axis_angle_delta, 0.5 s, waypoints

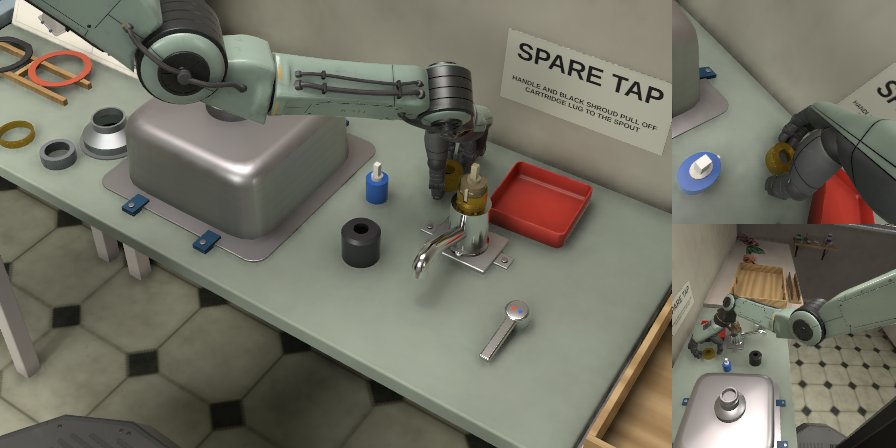R 640 -331 21, 0 0 -100, 97 26 0, 62, tips 20 15 149, 31 96 150, 8 96 150, -14 50 73. Camera -339 -881 974, 57 45 -69, 61 -79 -1

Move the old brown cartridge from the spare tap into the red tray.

position: -2.9 -3.0 8.5; rotation: 0.00 0.01 -1.00 29.6; gripper: 6.0; thumb: 0.0 0.1 0.0; index: 0.0 0.1 0.0; middle: 0.0 0.0 0.0; ring: 0.0 -0.2 0.7
